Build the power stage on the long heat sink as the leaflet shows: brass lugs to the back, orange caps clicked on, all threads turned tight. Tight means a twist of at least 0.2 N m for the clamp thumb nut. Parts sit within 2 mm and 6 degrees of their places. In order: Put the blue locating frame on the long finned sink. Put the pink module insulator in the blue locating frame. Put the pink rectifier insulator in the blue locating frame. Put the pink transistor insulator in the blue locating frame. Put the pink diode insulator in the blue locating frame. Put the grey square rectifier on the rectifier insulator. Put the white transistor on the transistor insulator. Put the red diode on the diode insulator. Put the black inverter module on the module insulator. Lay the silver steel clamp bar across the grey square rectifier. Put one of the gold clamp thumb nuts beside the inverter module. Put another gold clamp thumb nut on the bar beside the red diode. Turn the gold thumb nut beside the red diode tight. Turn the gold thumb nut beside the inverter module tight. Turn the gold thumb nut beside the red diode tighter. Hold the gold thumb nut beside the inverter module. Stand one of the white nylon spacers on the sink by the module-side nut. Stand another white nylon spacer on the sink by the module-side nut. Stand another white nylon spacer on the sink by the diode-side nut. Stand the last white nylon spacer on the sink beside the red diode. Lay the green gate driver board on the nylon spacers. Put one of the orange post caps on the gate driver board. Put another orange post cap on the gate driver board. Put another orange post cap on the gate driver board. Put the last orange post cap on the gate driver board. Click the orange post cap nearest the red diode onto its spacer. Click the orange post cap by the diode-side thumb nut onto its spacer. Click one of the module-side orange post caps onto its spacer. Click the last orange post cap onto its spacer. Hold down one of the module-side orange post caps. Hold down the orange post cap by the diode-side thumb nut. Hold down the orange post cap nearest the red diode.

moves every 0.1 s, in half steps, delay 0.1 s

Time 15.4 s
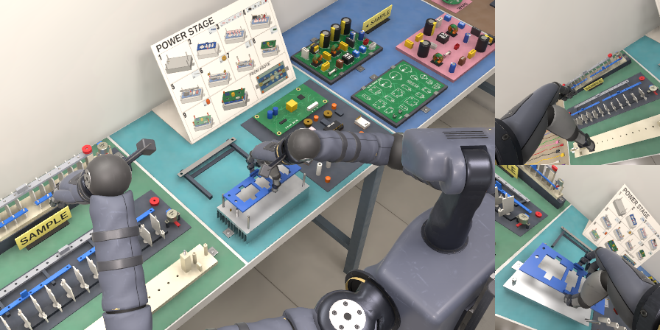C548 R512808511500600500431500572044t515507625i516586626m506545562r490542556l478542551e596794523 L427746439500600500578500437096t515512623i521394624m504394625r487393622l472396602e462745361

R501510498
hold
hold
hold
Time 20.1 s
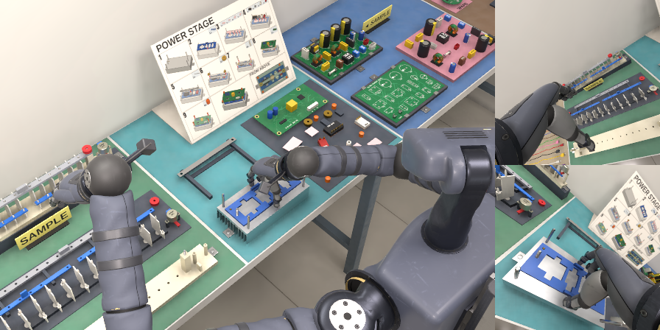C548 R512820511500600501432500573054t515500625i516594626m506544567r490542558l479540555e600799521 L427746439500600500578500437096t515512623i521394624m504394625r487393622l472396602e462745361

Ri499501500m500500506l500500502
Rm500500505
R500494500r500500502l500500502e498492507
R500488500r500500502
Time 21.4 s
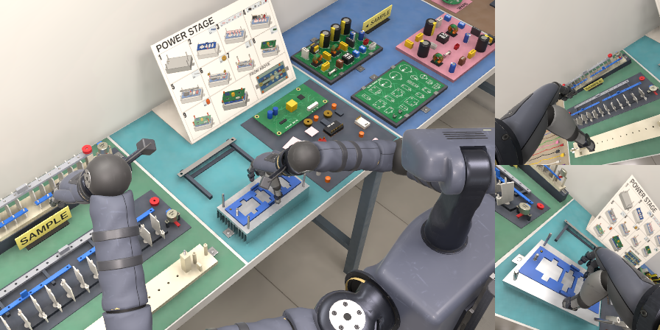C548 R512814512500600501432500573049t515503625i515591626m506543574r490541565l479540559e598795523 L427746439500600500578500437096t515512623i521394624m504394625r487393622l472396602e462745361

R520476549498496500500t500510500i500490500
R529484571495494503500t500510500i500490500
R535492586493492506500t500502500i500497500
R539498593491492506500t501516497i502484497m500500498r500500498l500500499
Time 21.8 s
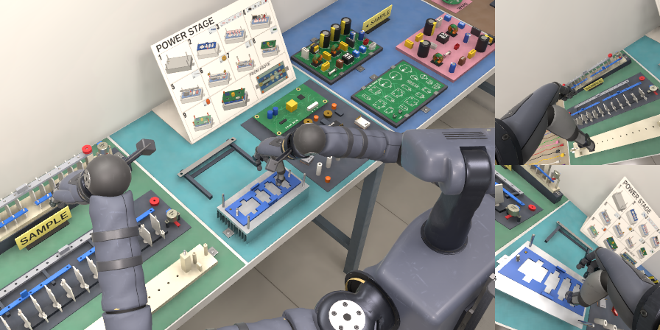C548 R516810523499600498429500571030t515516625i515577626m506543574r490541565l479540559e608793528 L427746439500600500578500437096t515512623i521394624m504394625r487393622l472396602e462745361

R539498593492492508500t500502500i500497500m500500501r500499501l500500501
R537498594492492508500t500502500i500495500m500500501e568484517
R537502592494490508500t499496501i499505501
R537508592493490506500t500498500
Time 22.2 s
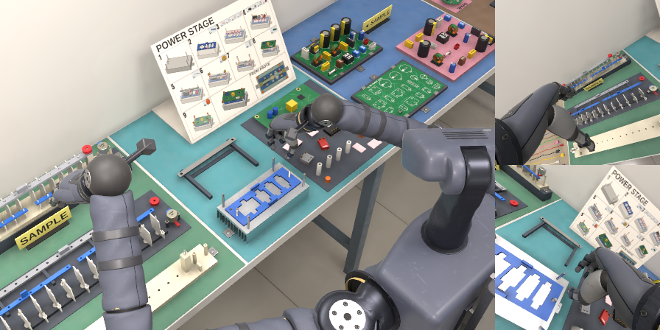C548 R524809543494599492425501566022t515520624i515572625m506543574r490540566l479539560e622790531 L427746439500600500578500437096t515512623i521394624m504394625r487393622l472396602e462745361

R538516590493492506500
R534528580494492508500
R529542567493492506500
R519550545495496503500
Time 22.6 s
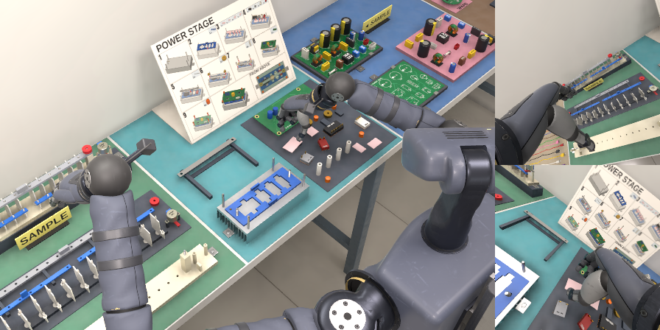C548 R531814561490599486420501560025t515519624i515574625m506543574r490540566l479539560e630790531 L427746439500600500578500437096t515512623i521394624m504394625r487393622l472396602e462745361

R510550526499498502500
R505542511
R501528504
R500514500
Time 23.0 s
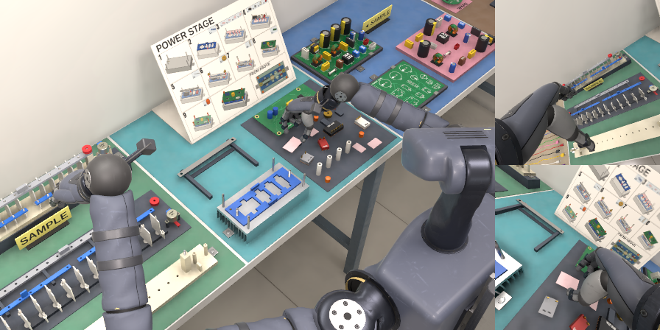C548 R534823566489598484419500559025t515519624i515574625m506543574r490540566l479539560e631792530 L427746439500600500578500437096t515512623i521394624m504394625r487393622l472396602e462745361

hold
hold
hold
R500512498
R500522498
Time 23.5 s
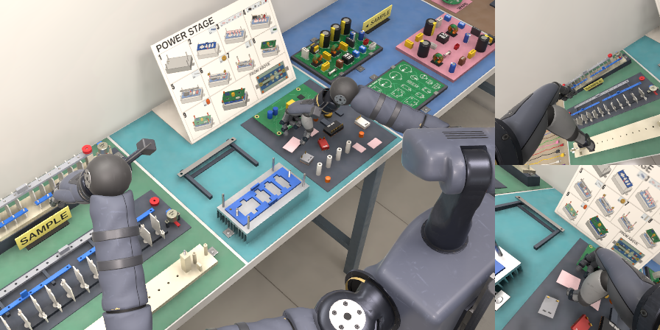C548 R534825566489598485419500559025t515519624i515574626m506543574r490540566l479539560e631793530 L427746439500600500578500437096t515512623i521394624m504394625r487393622l472396602e462745361

R500526498
R500520500500502500500
R500516500
R500510500
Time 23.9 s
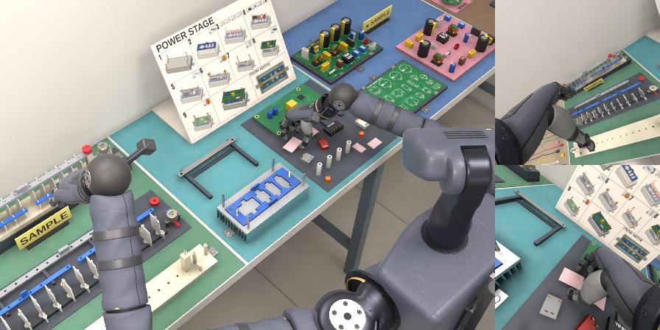C548 R533830566489598485420500560025t515519624i515574626m506543574r490540566l479539560e632795528 L427746439500600500578500437096t515512623i521394624m504394625r487393622l472396602e462745361

hold
R500502500
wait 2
R500500500t500505500i500495500
R500498500
Rt500505500i500495500
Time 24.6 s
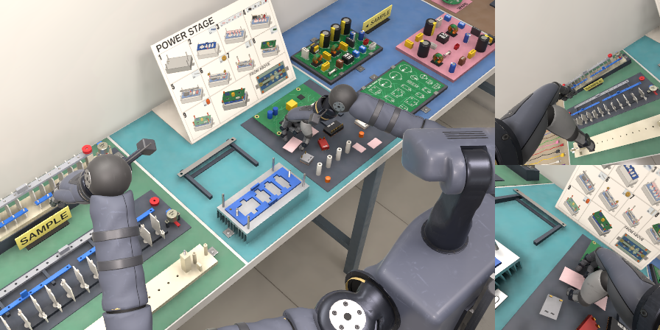C548 R533830566489598485420500560022t515521624i515572626m506543574r490540566l479539560e632795528 L427746439500600500578500437096t515512623i521394624m504394625r487393622l472396602e462745361

Rt500501500i500498500
Rt500504499i500495499m500500498r500501498l500500498
R500496500m500500497r500500497
R500486500m500500497r500500497l500500497
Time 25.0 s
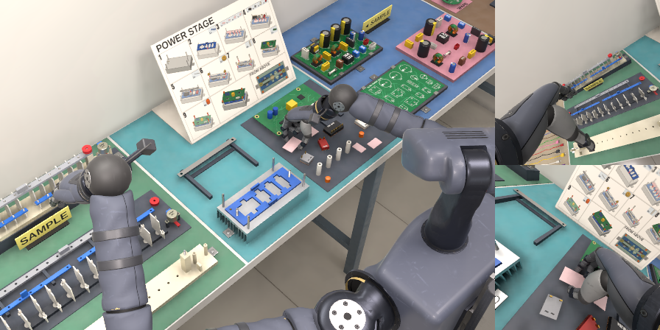C548 R533830566489598485420500560017t515524624i515569625m506543573r490540565l478540559e631795528 L427746439500600500578500437096t515512623i521394624m504394625r487393622l472396602e462745361

R500472498m500500497r500500497
R499452496m500500497l501500498
R496438491r500501498l501501498
R488424476503502495500
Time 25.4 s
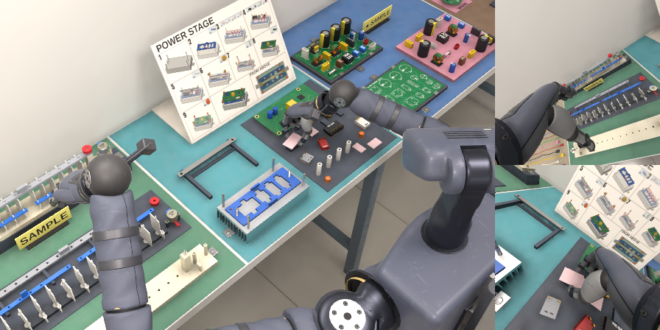C548 R533825565489598485420500560016t515524624i515568625m506544570r490540562l478540557e631793529 L427746439500600500578500437096t515512623i521394624m504394625r487393622l472396602e462745361

R478420458506506490500
R466432436507506488500
R460452419507506488500e449480508
R456474412507506488500
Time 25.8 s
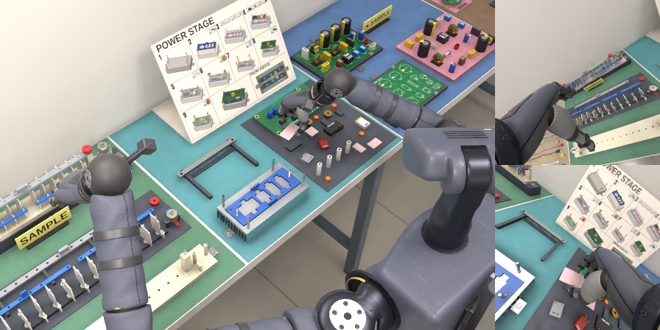C548 R528808555495599489422503563016t515524624i515568625m506544569r490541561l479541555e623788533 L427746439500600500578500437096t515512623i521394624m504394625r487393622l472396602e462745361

R453488408507506488500
R453496406505506488500
R453498406507506488500
R453500406507504488500
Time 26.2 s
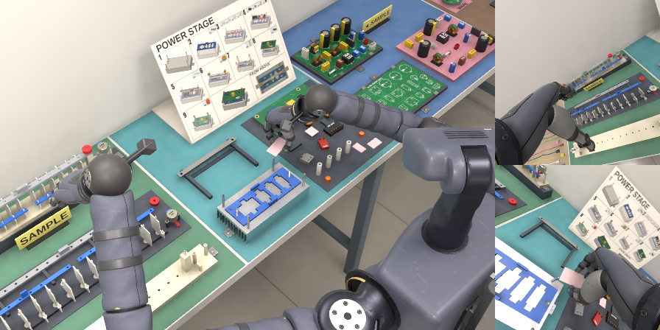C548 R520806538502600494425505566016t515524624i515568625m506544569r490541561l479541555e612787531 L427746439500600500578500437096t515512623i521394624m504394625r487393622l472396602e462745361

R453500406507504488500
R453500406507506488500
R453500406505506488500e415476471
R456504412506506490500e425460477
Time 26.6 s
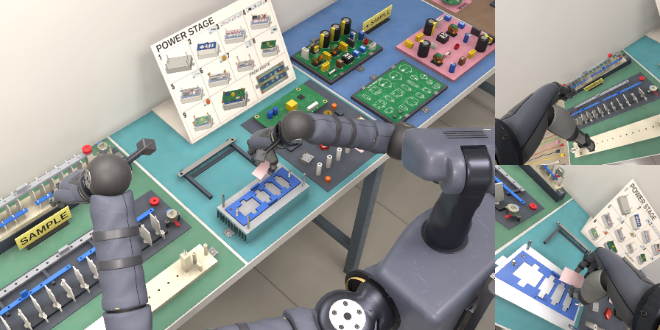C548 R509806516512599500429508570016t515524624i515568625m506544569r490541561l479541555e589785524 L427746439500600500578500437096t515512623i521394624m504394625r487393622l472396602e462745361

R461512425506504492500e436454481
R476532452503502495500e465470490
R491546481e494488501
R500544500e507504502
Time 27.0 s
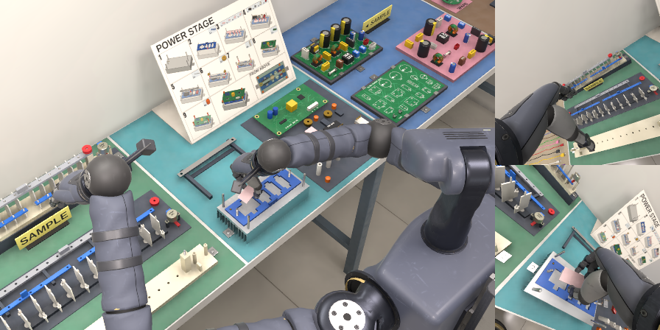C548 R502810503517599503432509572016t515524624i515568625m506544569r490541561l479541555e581779522 L427746439500600500578500437096t515512623i521394624m504394625r487393622l472396602e462745361

R502530501500500500500e506508501
R502516500
hold
R500500500
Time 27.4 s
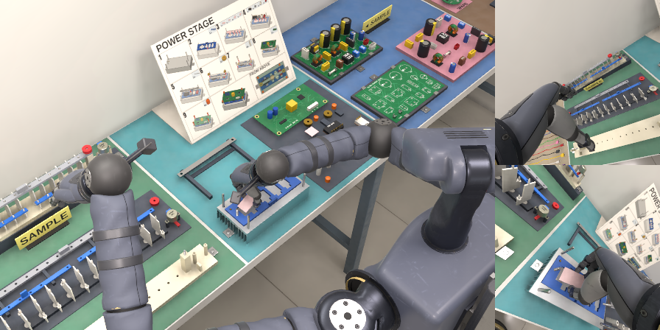C548 R502816503517599503432509572016t515524624i515568625m506544569r490541561l479541555e581780522 L427746439500600500578500437096t515512623i521394624m504394625r487393622l472396602e462745361

hold
hold
R502504501499502502500
R504508499497502503500
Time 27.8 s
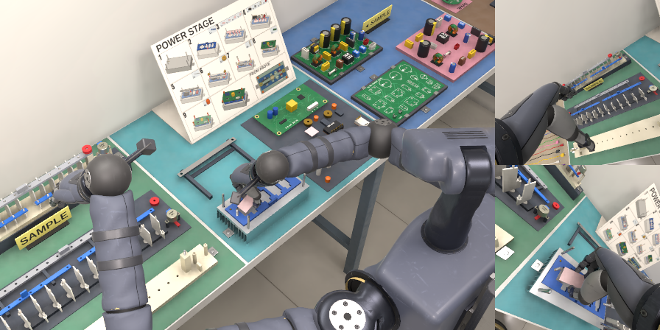C548 R502816503517599503432509572016t515524624i515568625m506544569r490541561l479541555e582780522 L427746439500600500578500437096t515512623i521394624m504394625r487393622l472396602e462745361

R502510500
R500508500
R496506501
R494502499
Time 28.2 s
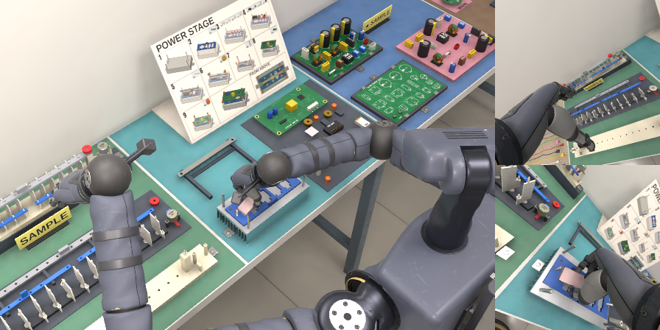C548 R503818503516599501432510573016t515524624i515568625m506544569r490541561l479541555e582781522 L427746439500600500578500437096t515512623i521394624m504394625r487393622l472396602e462745361

R494500499
R498500499500500502500
R501500498506500507500
R505502497511500512500
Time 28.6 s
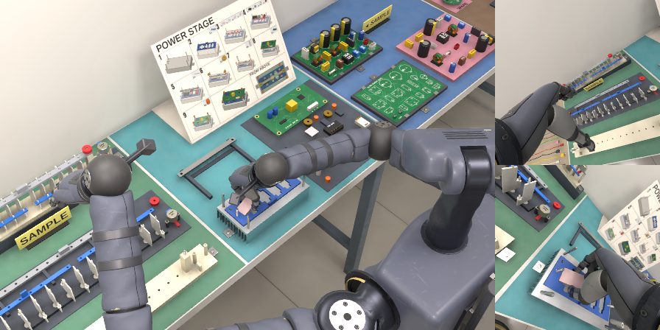C548 R501818503515599502432509573017t515524624i515568625m506543569r490541561l479541555e582782522 L427746439500600500578500437096t515512623i521394624m504394625r487393622l472396602e462745361

R505502497508500508500
hold
hold
hold
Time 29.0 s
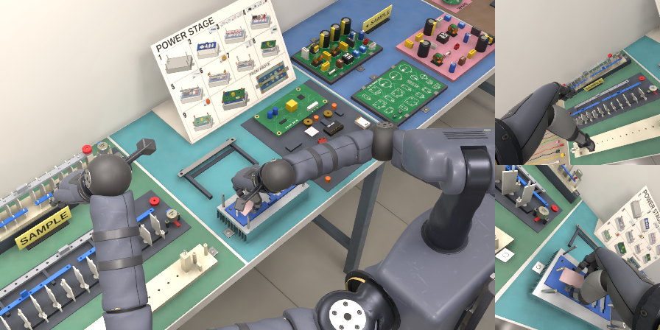C548 R502818502510599507432502573017t515524624i515568625m506543569r490541561l479541555e583782522 L427746439500600500578500437096t515512623i521394624m504394625r487393622l472396602e462745361

Rt500501500i500499500
Rt500499500i500501500
Rt500498500i500502500
Rt500497500i500503500
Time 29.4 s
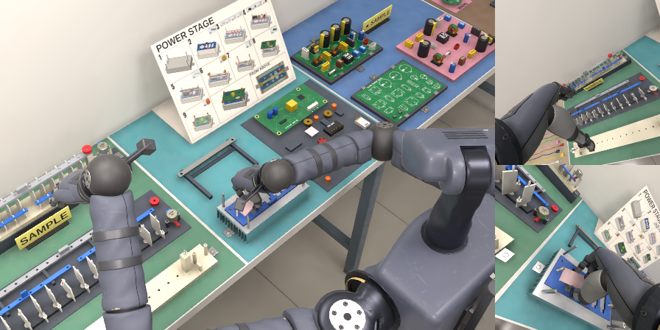C548 R502818502510599507432502573018t515523624i515569625m506544569r490541561l479541555e583782522 L427746439500600500578500437096t515512623i521394624m504394625r487393622l472396602e462745361

hold
Ri500503500m500500502r500500502l500500502
hold
R500498500m500500503r500500502
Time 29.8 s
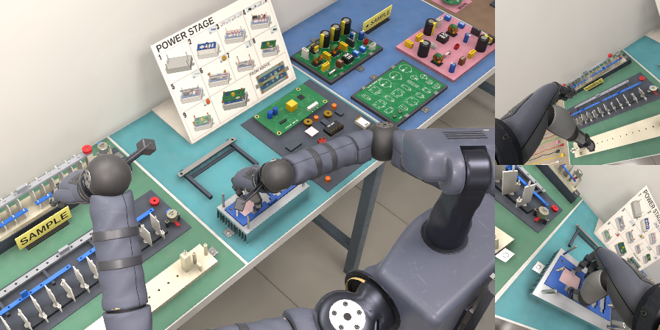C548 R502818502510599507432502573021t515521624i515572625m506543569r490541561l479541556e583782522 L427746439500600500578500437096t515512623i521394624m504394625r487393622l472396602e462745361

R500494500m500500503r500500502l500499501
R500490500m500500503r500500502l500499501
R500484500r500500502
R500480500l500500501
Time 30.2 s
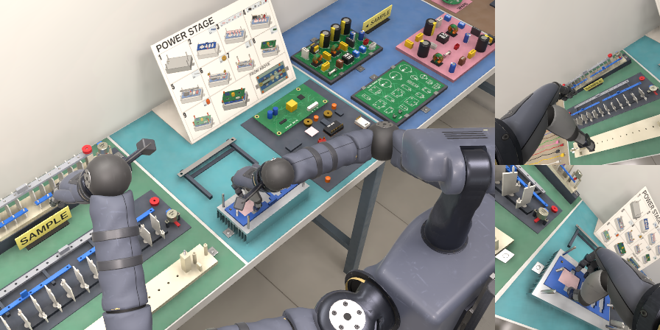C548 R502817502510599507432502573022t515521624i515573625m506543573r490541564l478540558e583782522 L427746439500600500578500437096t515512623i521394624m504394625r487393622l472396602e462745361

R500486500l500500501
hold
hold
R506490507500492500500i500499500l501499501
